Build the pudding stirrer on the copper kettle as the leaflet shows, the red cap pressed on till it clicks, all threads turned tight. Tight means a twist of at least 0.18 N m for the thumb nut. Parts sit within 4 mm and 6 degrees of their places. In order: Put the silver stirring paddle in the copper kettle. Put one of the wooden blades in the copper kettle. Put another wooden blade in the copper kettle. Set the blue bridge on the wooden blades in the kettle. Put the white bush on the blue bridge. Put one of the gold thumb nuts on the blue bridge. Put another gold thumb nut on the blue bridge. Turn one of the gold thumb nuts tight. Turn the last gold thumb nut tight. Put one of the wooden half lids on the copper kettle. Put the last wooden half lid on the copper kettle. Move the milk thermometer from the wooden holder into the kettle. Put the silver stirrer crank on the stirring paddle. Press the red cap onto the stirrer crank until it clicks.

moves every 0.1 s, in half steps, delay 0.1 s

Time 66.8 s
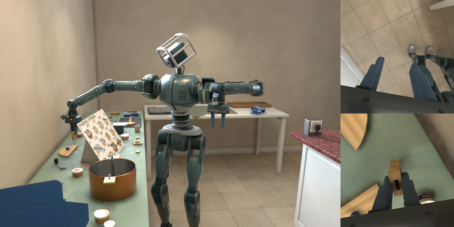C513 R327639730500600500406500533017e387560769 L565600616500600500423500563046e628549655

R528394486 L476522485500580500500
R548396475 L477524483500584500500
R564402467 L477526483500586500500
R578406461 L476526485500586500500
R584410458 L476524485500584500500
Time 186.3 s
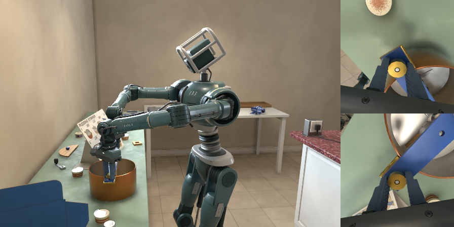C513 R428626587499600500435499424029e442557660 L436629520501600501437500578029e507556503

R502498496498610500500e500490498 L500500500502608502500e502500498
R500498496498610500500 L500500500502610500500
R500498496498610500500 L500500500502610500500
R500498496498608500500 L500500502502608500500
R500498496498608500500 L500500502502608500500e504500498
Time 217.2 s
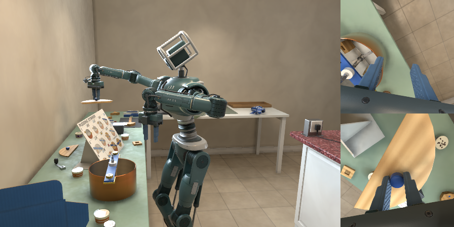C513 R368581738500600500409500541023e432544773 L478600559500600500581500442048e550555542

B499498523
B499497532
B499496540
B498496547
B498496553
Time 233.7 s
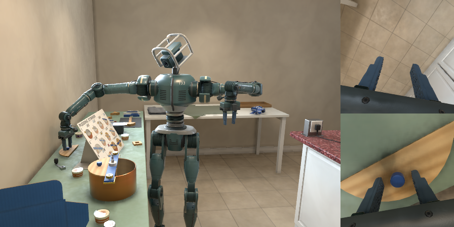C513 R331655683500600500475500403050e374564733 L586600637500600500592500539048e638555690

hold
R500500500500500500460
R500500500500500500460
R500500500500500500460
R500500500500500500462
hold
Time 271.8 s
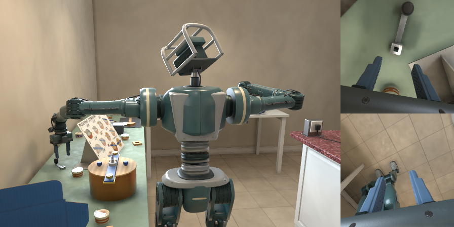C513 R609600650500600500599500484042e658557594 L350642613500600500571501571053e392561557

L500500500
hold
hold
L494510500501502499500
L487520502
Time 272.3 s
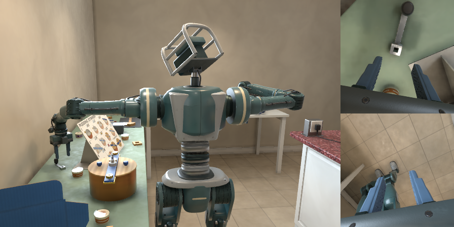C513 R609600650500600500599500484042e658557594 L350643614500600500571500570053e392561558

L487532502500502500500
L492538503
L496542502500502500500
L499540501
L500540500
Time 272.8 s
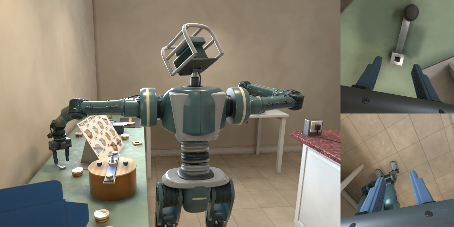C513 R609600650500600500599500484042e658557594 L348653614500600500572500569053e393563565

L500540500
L500536500
L500528500
L500516500
hold
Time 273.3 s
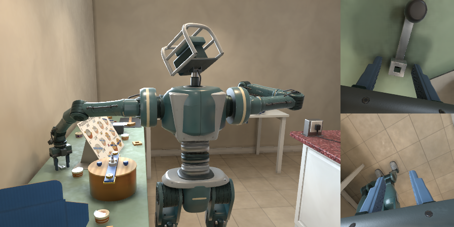C513 R609600650500600500599500484042e658557594 L348661614500600500572500569053e393566569

hold
L500500500500500500460
L500500500500500500460
L500500500500500500460
L500500500500500500460
L500500500500500500467
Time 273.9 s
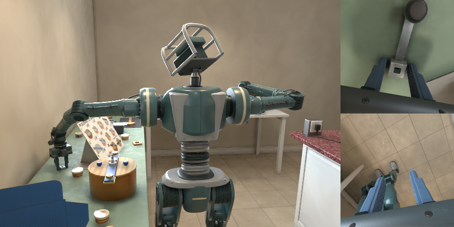C513 R609600650500600500599500484042e658557594 L348661614500600500572500569029e393566570

hold
L500498500
L500486500
L500468500
L500440500
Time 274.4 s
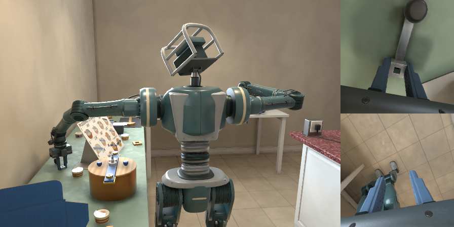C513 R609600650500600500599500484042e658557594 L348659614500600500572500569026e393565568

L500416500
L500400500
L501394499
L507390498500502500500
L513388501500504500500
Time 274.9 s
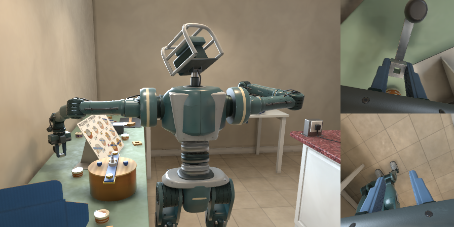C513 R609600650500600500599500484042e658557594 L348633614500600500573500569026e392561555

L524386503500506500500
L533382506499510499500
L538380506499512499500
L546380507500512500500
L560390509500516500500
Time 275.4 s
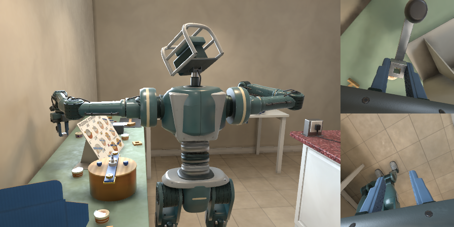C513 R609600650500600500599500484042e658557594 L355605615500600500577500563026e393560550

L577404511499522499500
L600434516499528499500
L618466519500534500500
L628488520501536499500
L631498520500536497500
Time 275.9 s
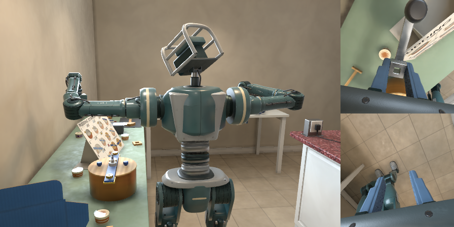C513 R609600650500600500599500484042e658557594 L379587618499600500590501544026e393559549

L630510522500536497500
L630522522500538497500
L628534520500536497500
L628542520500534497500
Re499500499 L625548520500534497500e498484547
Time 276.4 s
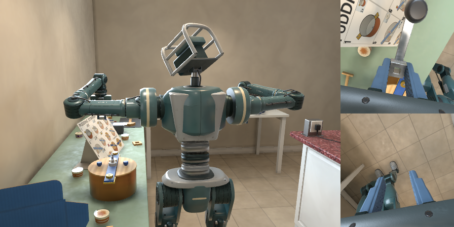C513 R609600650500600500599500484042e658557594 L412591623499600500599501514026e393558555

L623548521500534497500
L611544518500530497500
L595540515498526496500
L570530510500520497500e509482546
L544520505500512497500
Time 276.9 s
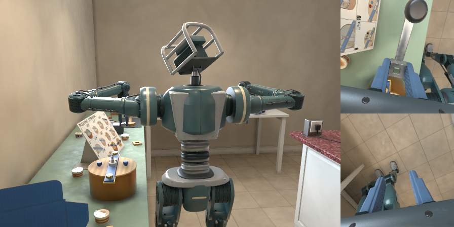C513 R609600650500600500599500484042e658557594 L439602627500600500599500488026e393554569

L521506503
L507502501499502499500
hold
hold
B499500501
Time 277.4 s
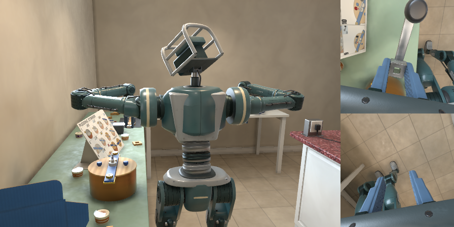C513 R609600650500600500599500484042e658558595 L443604628501600499599499484026e394553571

B493501505
B480502513
B465503523
L501498493503500500500 B452503532
B444504538
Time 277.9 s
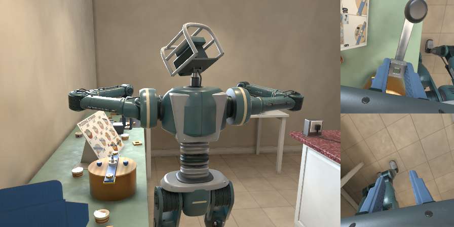C513 R605600645500600500599500489042e656558590 L440604615501600499599499489026e393553551

B438504541
B437504542
B439503541
L500498500 B446503537
B456503530
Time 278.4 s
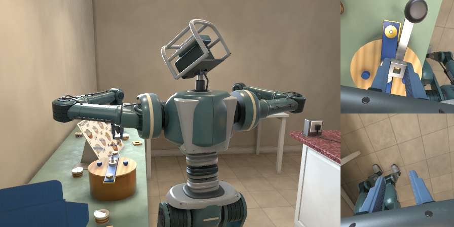C513 R594600623500600500600500504042e652558577 L435604569501600500600499504026e398553499

B468503522
B482502512
hold
hold
hold
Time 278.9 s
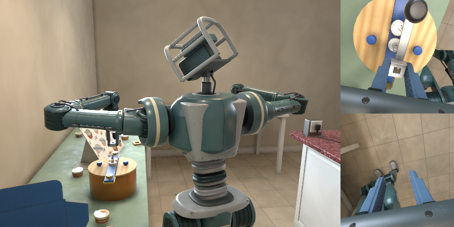C513 R590600614500600500600500509042e651558573 L435604552501600500600499509026e401553485

hold
hold
hold
hold
L497508502
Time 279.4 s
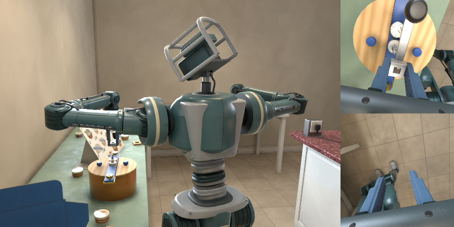C513 R590600615500600500600500509042e651558573 L435604553501600500600499509026e401553485

L492516503
L491520504
L492518503499500498500
L495512503
L498504501
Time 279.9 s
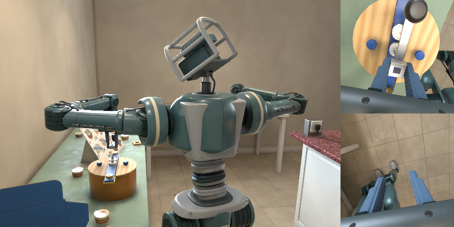C513 R590600615500600500600500509042e651558573 L433608553502600499600498509026e401554485

L500500500
hold
L500502500
L500510500500498500500
L501522502498496501500
L503530501
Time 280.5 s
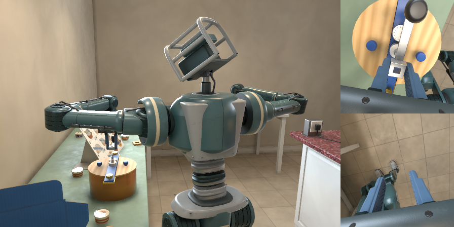C513 R590600615500600500600500509042e651558573 L433609553501600499600499510026e401554486

L501532502499498498500
L500526500
L500522500
L500518500
L500516500
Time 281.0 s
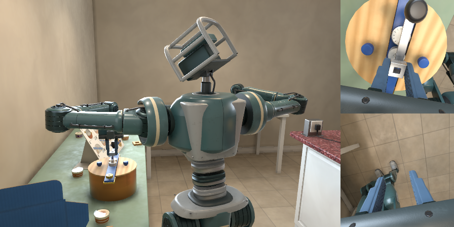C513 R590600615500600500600500509042e651558573 L433617553502600498599498511026e400556486

hold
L500502500
hold
hold
L500504500
L500510500
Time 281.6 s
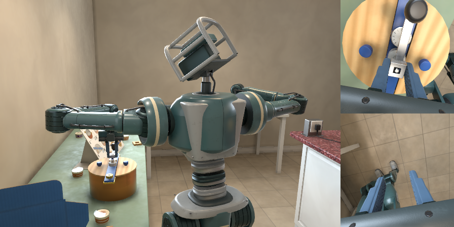C513 R590600615500600500600500509042e651558573 L433619553502600498599498511026e400556487

L500514500
L500514500
hold
L500504500
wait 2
L502502499498500501520
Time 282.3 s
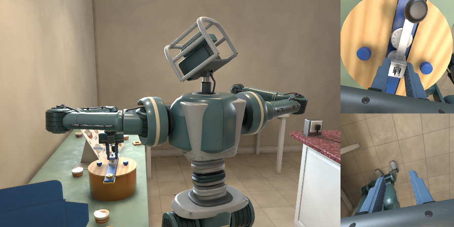C513 R590600615500600500600500509042e651558573 L433621554502600499599498511026e400557487

hold
L500502500
hold
hold
hold
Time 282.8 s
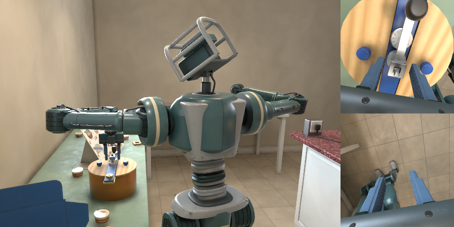C513 R590600615500600500600500509042e651558573 L433621553502600498599499511046e400557487

L500498500
L500488500
L500470500
L499444498
L491426497
L455436486
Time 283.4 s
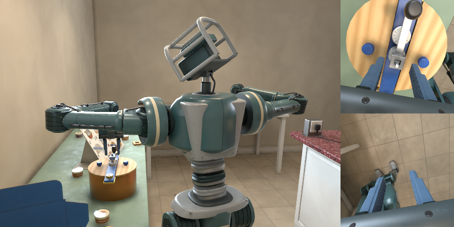C513 R590600615500600500600500509042e651558573 L432611553501600498599499511046e401555486

L415462476500498500500
L391494468
L383516467502498499500
L386534467500496500500
L387544469
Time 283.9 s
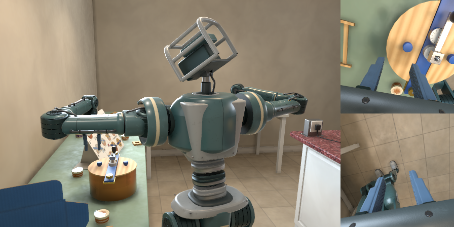C513 R590600615500600500600500509042e651558573 L406610546502600499599498513046e403558472

L387548469501498502500
L387548469501498502500
L387548469501496502500
L388548471
L388548471501498502500
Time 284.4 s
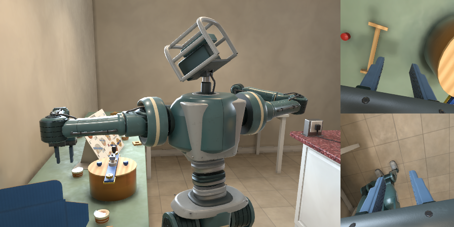C513 R590600615500600500600500509042e651558573 L377622537502600499599498516046e404560469

L389548472502498503500
L388548471
Re500502500 L392548473501498502500e488496555
L405552478e487500564
L425552487502498503500e489506564
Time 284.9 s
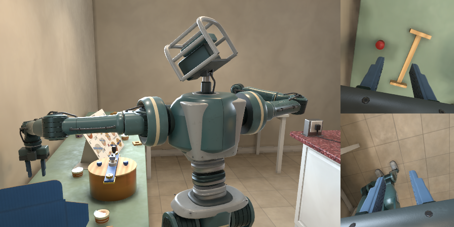C513 R590600615500600500600500509042e651558573 L349634529501600500598499517046e401560480

L457548492
L483536499
L497520502
hold
hold
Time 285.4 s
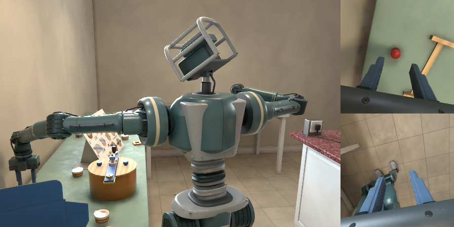C513 R590600615500600500600500509042e651559573 L343642528500600500598500518046e400562487

L501500502
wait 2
L499510498498500501504
L498522497
L498536494
L498544494
L498544494
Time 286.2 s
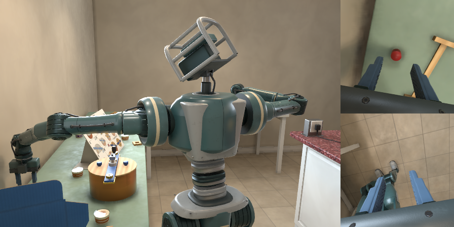C513 R590600615500600500600500509042e651559573 L343648527500600500598500518050e400565489

L499542498
L499538498
L500536500
L500532500
L500526500
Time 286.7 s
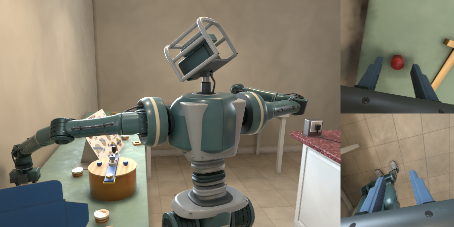C513 R590600615500600500600500509042e651559573 L343658527500600500598500518050e401570494

L500514500
hold
hold
L500500500500500500460
L500500500500498500460
L500500500500500500460
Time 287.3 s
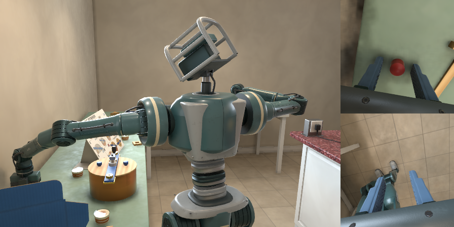C513 R590600615500600500600500509042e651559573 L343661527500600500598500518044e401571495

L500500500500500500460
hold
hold
L500498500
L500488500
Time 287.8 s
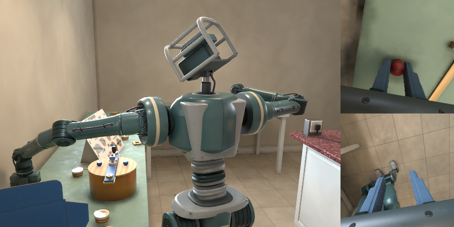C513 R590600615500600500600500509042e651559573 L343661527500600500598500518023e401571495

L500474500
L500448500
L503426501
L511410502
L525406505
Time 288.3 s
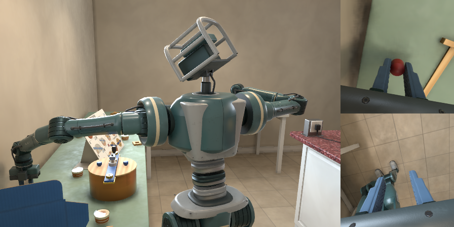C513 R590600615500600500600500509042e651559573 L343648527499600500598501518023e401564486

L548412512499502498500
L571424521
L591442526499502498500
L603454530499504498500
L611460531
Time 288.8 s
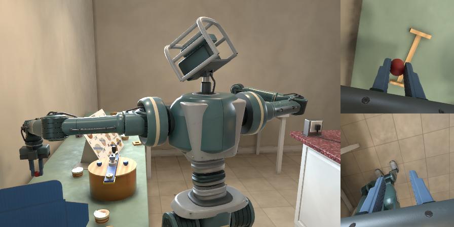C513 R590600615500600500600500509042e651559573 L359629532499600500599501517023e403560471

L611460531499504498500
L611462531
L610462533499504498500
L612462532
L613462534501504497500
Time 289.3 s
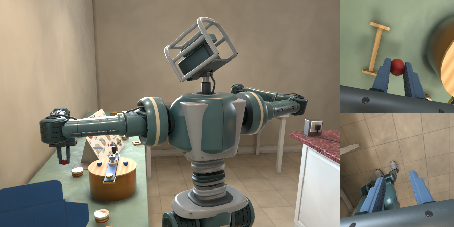C513 R590600615500600500600500509042e651559573 L388618540499600499599501514023e404560467

L613462534
L610462533499504498500
Re500502500 L610462533499504498500e487480546
L609464532499504498500
Re501492497 L601474530e495486532
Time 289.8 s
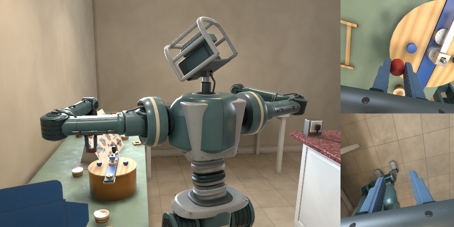C513 R590600615500600500600500509042e651559573 L416607548499600499599501511023e402556477

L587488524499502498500e493478552
L559500517
L533506510
L512510504
L503504501500502500500
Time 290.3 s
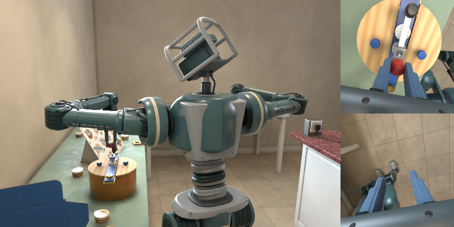C513 R590600615500600500600500509042e651558573 L433606553500600499600500510023e401553486

hold
hold
hold
hold
L499512503
L499522503
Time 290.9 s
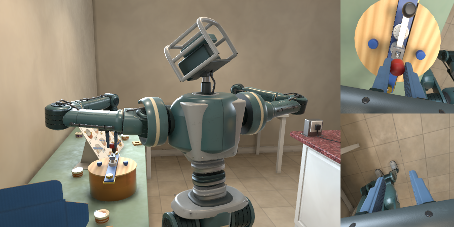C513 R590600615500600500600500509042e651558573 L433606553500600499600500509023e401553486

L499528503501500497500
L500528500
L498526501
L500520500
L500516500
